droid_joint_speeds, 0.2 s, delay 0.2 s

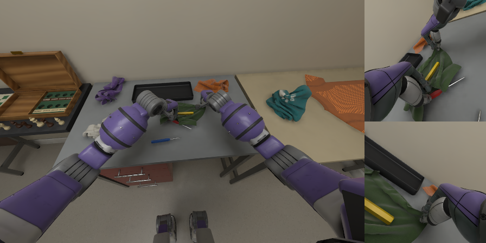R joints 50 26 -37 88 8 -56 39, 606 -163 832, 21 0 -98, 98 0 21, 0, tips 14 39 125, 22 49 125, 4 50 125, -13 47 122. L joints 55 20 -47 96 27 -69 18, 518 10 845, 0 0 -100, -86 51 0, 5, tips 15 -37 124, 24 -57 125, 6 -57 125, -10 -40 66. Torso joints 465. Base. Head -5 55. Camera 142 -6 1342, 57 -5 -82, -9 -100 0

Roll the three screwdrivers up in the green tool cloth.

[0.00, 0.00, 0.00, 0.00, 0.00, 0.00, 0.00, 1.00, 0.000, 0.000, 0.000, 0.000, 0.000, 0.000, 0.000, 0.000, 0.000, 0.000, 0.000, 0.000, -0.02, -0.02, -0.01, -0.04, -0.02, 0.04, 0.00, 0.95, 0.000, 0.000, 0.000, 0.000, 0.000, 0.000, 0.000, 0.000, 0.000, 0.000, 0.000, 0.000, 0.000, 0.000, 0.000, 0.00, 0.00, 0.00]
